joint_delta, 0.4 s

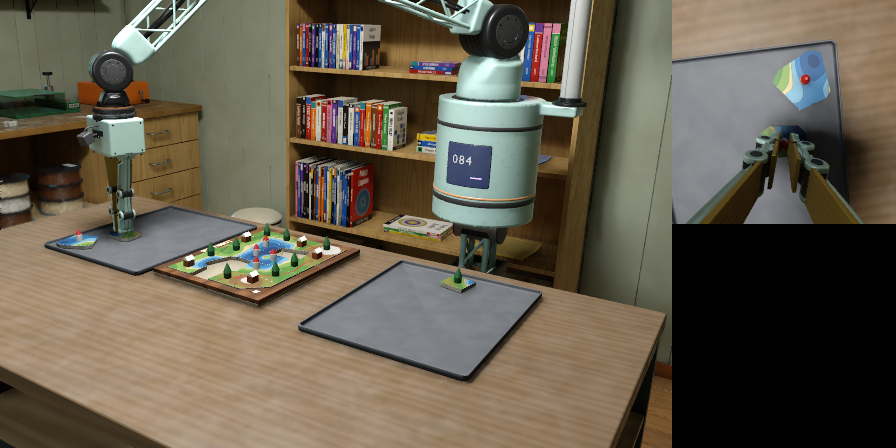R joints 33 68 65 0 47 -18, 866 -534 841, 0 0 -100, -26 -97 0, 13. Torso joints 239. Camera 1838 663 1298, -81 -51 -29, -54 84 2

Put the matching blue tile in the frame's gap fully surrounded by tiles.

R499492511500497502487
